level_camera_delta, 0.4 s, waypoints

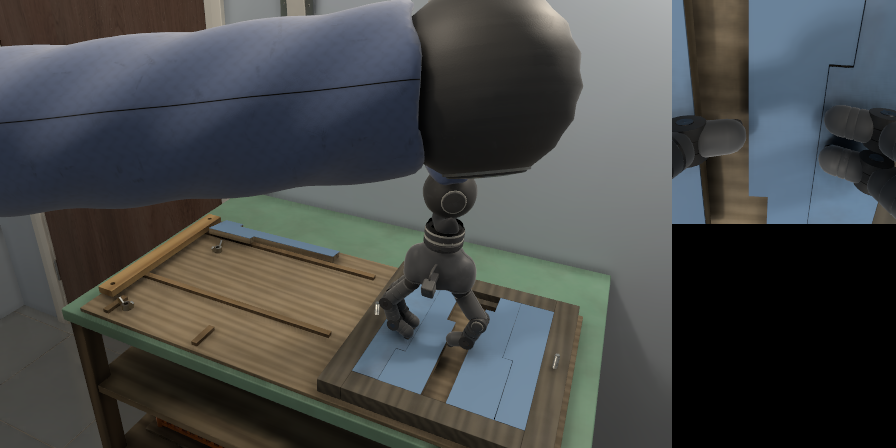R 165 607 746, -1 100 0, -90 -1 44, 51, tips 0 -37 160, 15 36 162, -15 36 162. Base. Camera 648, 1 47 88, 100 -1 0

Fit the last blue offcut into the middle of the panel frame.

R496465506500498500499t500501500i500501500m500501500 B500500500
